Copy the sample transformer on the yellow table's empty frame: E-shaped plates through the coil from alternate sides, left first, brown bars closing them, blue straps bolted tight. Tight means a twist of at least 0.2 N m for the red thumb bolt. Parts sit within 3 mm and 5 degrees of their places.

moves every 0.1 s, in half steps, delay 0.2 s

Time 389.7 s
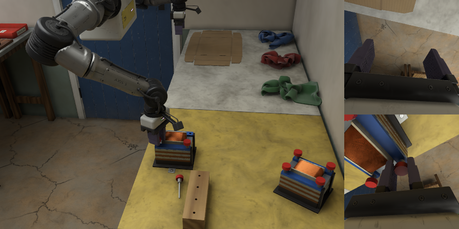C533 R480676481500600500429500429023e415581469 L504658703500600500487500401094e450628762

R500500500500616500500
R500500500500614500500
R500500500500614500500
R500500500500616500500
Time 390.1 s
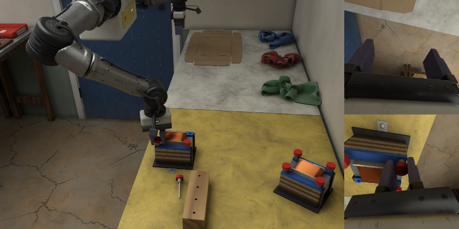C533 R480676481500600500400500504023e416581469 L504658703500600500487500401094e450628762

R500500500500616500500
R500500500500614500500
R500500500500614500500
R500500500500614500500e496506500 Le499500498
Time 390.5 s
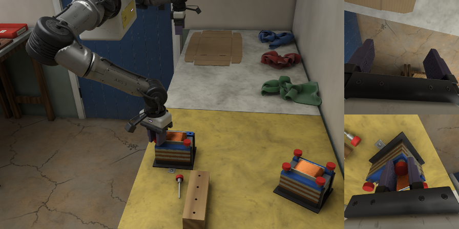C533 R480676481500600500435500576023e416581469 L504658703500600500487500401094e450628762

R500500500500616500500
R500500500500616500500
R500500500500616500500
R500500500500614500500
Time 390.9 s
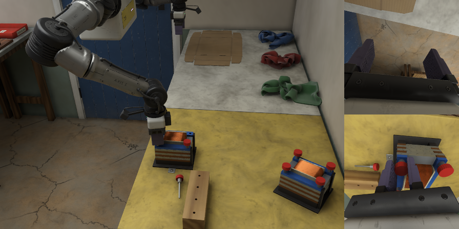C533 R480676481500600500511500599023e415582469 L504658703500600500487500401094e449628761

R498500501500614500500
R500500500500614500500
R500500500500614500500
R500500500500614500500
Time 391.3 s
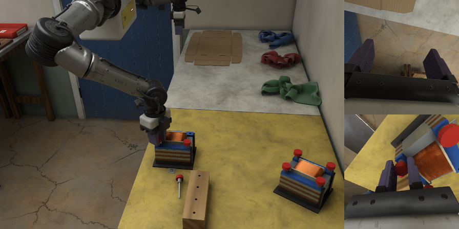C533 R480676481500600500580500560023e415582469 L504658703500600500487500401094e449628761

R500500500500616500500
R500500500500616500500
R500500500500616500510
R500500500500614500507
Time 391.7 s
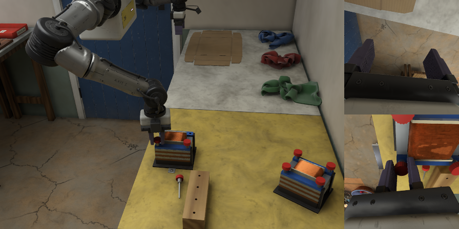C533 R480676481500600500598500483023e415581469 L504658703500600500487500401094e449628761

R500500500500606500500
R500500500500570500500
R500500500500528500500
hold
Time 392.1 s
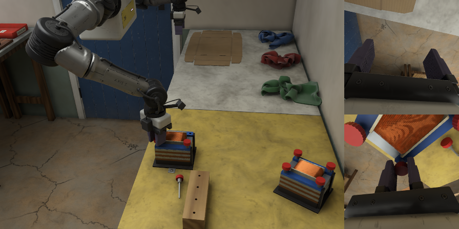C533 R480676481500600500559500419028e415581469 L504658703500600500487500401094e449628761

hold
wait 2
R500500500500454500500
R500500500500410500500
R500500500500388500500
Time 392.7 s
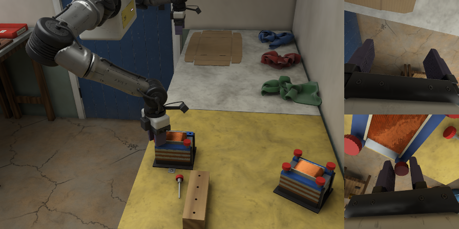C533 R480676481500600500556500417030e415581469 L504658703500600500487500401094e449628761

R500500500500386500500
R500500500500384500500
R500500500500384500500
R500500500500386500500
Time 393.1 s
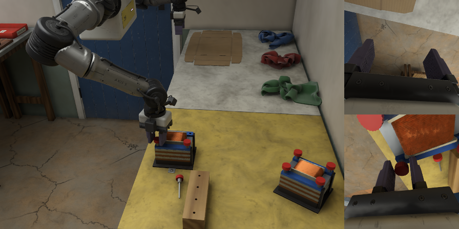C533 R480676481500600500598500482030e416581469 L504658703500600500487500401094e449628761

R500500500500386500500
R500500500500386500500
R500500500500384500500
R500500500500384500500
